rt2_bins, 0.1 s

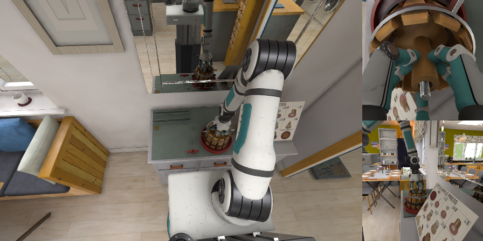R 489 -112 151, 9 -5 -99, 85 -51 10, 28, tips 0 -18 144, 20 -1 144, 17 15 146, -15 20 146, -17 -11 144. Base. Camera 14 180 1017, 55 -5 -83, -9 -100 0

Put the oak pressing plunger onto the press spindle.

0 128 128 126 128 128 128 234 128 128 128 128 128 128 128 128 128 128 128 128 128 128 128 128 128 128
